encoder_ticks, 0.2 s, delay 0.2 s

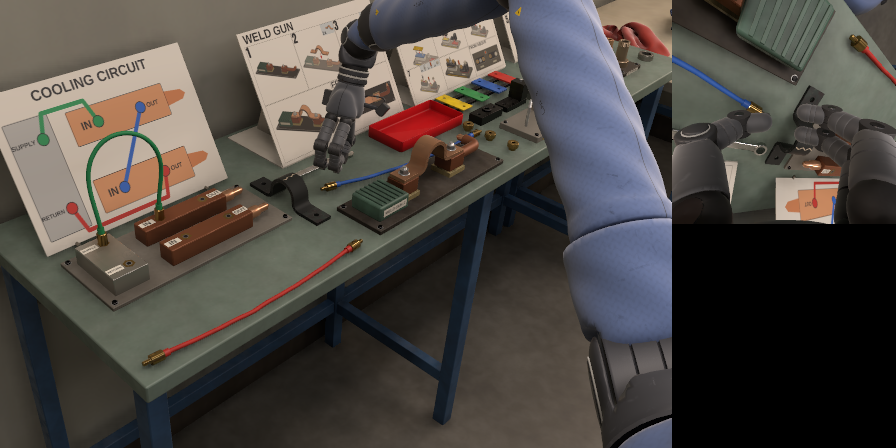R joints -21 125 -46 68 -4 68 36, 487 -1016 73, 13 31 -94, 20 92 33, 28, tips 0 -26 159, 15 24 160, -15 24 160. Torso joints 582. Base. Camera 362 337 856, 7 -83 -56, -99 -11 5
1813,3472,1526,2826,2004,2824,2455,28,0,-26,159,15,24,160,-15,24,160,582,0,0,2048

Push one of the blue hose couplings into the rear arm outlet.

1720,3516,1458,2820,2181,2748,2141,27,0,-26,159,15,25,160,-15,24,160,582,0,0,2048
